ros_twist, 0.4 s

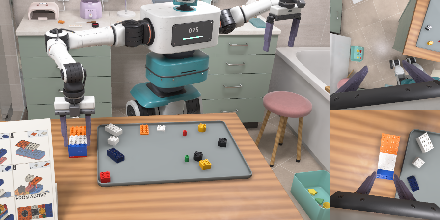R 352 -590 58, 3 -1 -100, 35 94 0, 65. L 364 288 297, 0 0 -100, 0 -100 0, 128. Base. Camera 1511 -936 838, -75 45 -48, 49 87 5

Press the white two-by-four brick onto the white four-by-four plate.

right_twist: {linear: {x: -0.016, y: 0.031, z: 0.040}, angular: {x: 0.00, y: 0.00, z: -0.20}}
right_gripper: {position: 0.065}
left_twist: {linear: {x: 0.000, y: 0.000, z: 0.000}, angular: {x: 0.00, y: 0.00, z: 0.00}}
left_gripper: {position: 0.128}
cmd_vel: {linear: {x: 0.000, y: 0.000}, angular: {z: 0.000}}
